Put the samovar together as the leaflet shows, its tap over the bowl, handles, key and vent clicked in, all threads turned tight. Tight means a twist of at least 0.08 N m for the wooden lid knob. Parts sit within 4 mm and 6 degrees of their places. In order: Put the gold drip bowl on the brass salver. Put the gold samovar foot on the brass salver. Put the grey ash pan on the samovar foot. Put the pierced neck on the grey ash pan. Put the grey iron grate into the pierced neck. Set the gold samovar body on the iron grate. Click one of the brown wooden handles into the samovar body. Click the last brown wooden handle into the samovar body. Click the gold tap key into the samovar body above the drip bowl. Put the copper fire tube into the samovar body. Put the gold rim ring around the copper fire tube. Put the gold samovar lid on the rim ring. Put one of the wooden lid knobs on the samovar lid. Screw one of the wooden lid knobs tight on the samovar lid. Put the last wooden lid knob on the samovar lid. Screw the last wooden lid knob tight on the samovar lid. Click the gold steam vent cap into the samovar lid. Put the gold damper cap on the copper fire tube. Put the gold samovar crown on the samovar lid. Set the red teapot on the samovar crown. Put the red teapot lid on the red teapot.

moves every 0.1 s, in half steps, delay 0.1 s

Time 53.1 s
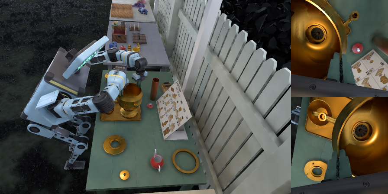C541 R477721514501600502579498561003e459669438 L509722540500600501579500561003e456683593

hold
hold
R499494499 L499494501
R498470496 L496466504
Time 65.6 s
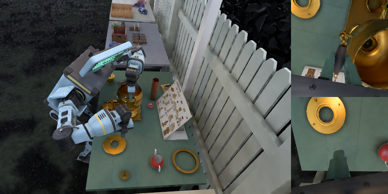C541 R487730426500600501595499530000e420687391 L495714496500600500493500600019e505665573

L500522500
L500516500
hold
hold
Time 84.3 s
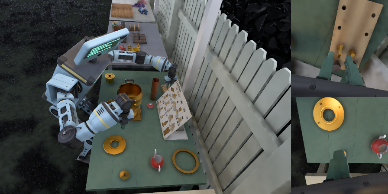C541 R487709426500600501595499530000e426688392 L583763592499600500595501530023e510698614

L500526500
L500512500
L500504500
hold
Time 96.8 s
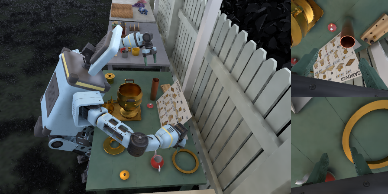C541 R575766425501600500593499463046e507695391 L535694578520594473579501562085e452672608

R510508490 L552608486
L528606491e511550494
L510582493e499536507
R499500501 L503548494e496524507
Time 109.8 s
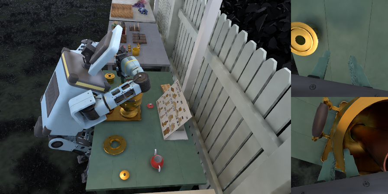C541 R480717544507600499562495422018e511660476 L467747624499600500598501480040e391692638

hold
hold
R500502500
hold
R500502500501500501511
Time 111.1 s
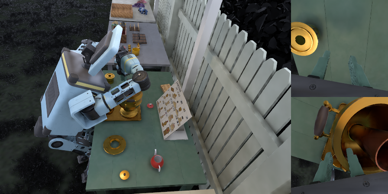C541 R481710543508600499562494422029e510657475 L467747624499600500598501480040e391692638

R557418474
R582444462500500500519
R597476451
R600498446499500499514
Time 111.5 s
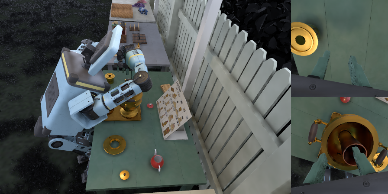C541 R495695537508600500562495422054e511651466 L467747624499600500598501480040e391692638

R591510432
R579510418500500500514
R555512403e516516398
R530512391499500499516e506510391
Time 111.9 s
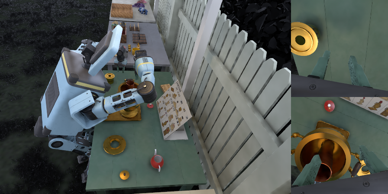C541 R513696523508600499562495422081e517655448 L467747624499600500598501480040e391692638

R508512387
R493516387500500500508
R488526393
R488536407
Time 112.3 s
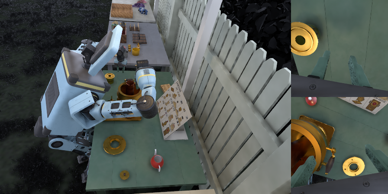C541 R515700495508600500562495422104e518659423 L467747624499600500598501480040e391692638

R492542438
R496540469
R498526490
hold
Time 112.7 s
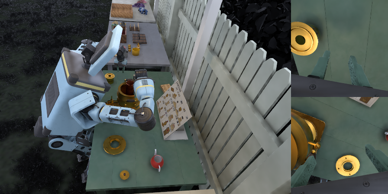C541 R514709484508600499562495422104e515666409 L467747624499600500598501480040e391692638

hold
hold
R500500500 B500502497
B500506489
B500511477
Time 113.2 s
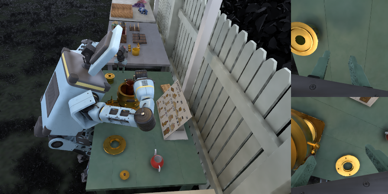C541 R514709483508600499562494422104e515666408 L468747624499600500598501480040e392692639

B501516464
B501522453
B502527444
B502530437
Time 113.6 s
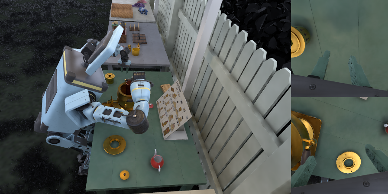C541 R510709478508600499554494416104e504666403 L479747622499600500595501470040e404692645

B502532431
B502534427
B503535426
B503535425
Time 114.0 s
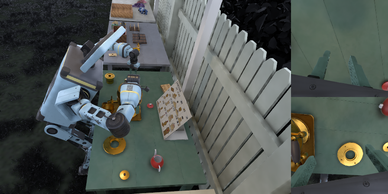C541 R502709470508600497538494408104e479666397 L497747617499600500589501454040e432692653

B503534427
B502532432
B502529438
B501524447
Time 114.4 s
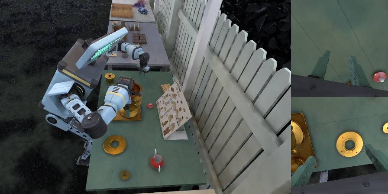C541 R491709462507600495516494401104e452666395 L519747606499600500576501435040e463692656

B501520457
B501515467
B501510479
B500504491
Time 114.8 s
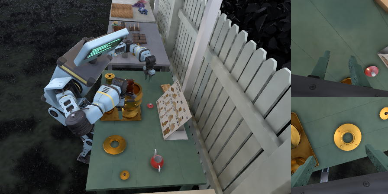C541 R481709457506600494500494400104e435666398 L532747596499600500564501423040e482692654

hold
hold
hold
hold
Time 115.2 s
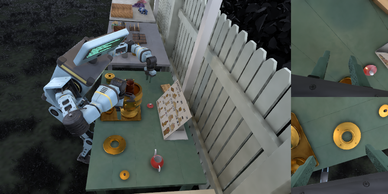C541 R480709456506600494498494400104e434666398 L534747594499600500563501422040e484692654

R497526494500498500500
R493554488501496501500
R488580481504496501500
R485596478504494501500
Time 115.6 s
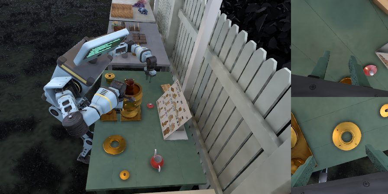C541 R480715455505600495500495400104e432670396 L534747594499600500563501422040e484692654

R484602479503494503500e472546480
R484604479503494503500e473542485
R484606476503492503500
R484606476503492503500
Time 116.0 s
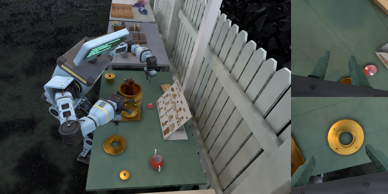C541 R477734451504600497503497400104e426680392 L534747594499600500563501422040e484692654

R484600476503494503500
R487590479504496501500
R490570485503496500500
R493546490500496500500e491514497
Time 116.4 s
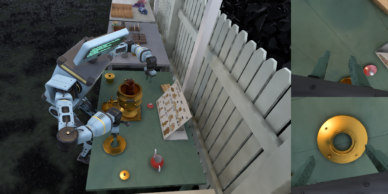C541 R473759445501600500509500400104e421690390 L534747594499600500563501422040e484692654

R496524493e500500500
Re500498500
hold
R500500500
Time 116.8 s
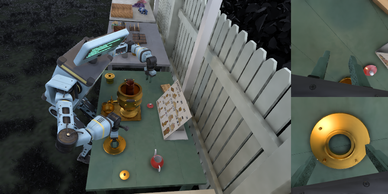C541 R472766444501600500511500401104e420692390 L534747594499600500563501422040e484692654

R500504500
R500520500
R500540500
R500548500
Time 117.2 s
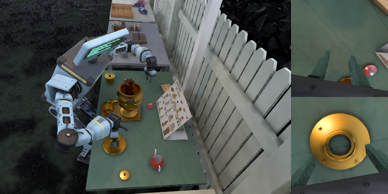C541 R472767444501600500511500401104e420693390 L534747594499600500563501422040e484692654

R500544500
R500534500
R500524500
R500514500
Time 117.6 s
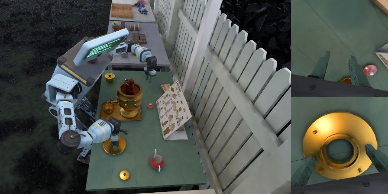C541 R472777444501600500511500401104e421697391 L534747594499600500563501422040e484692654

hold
hold
hold
R500500500500500500460
R500500500500500500460
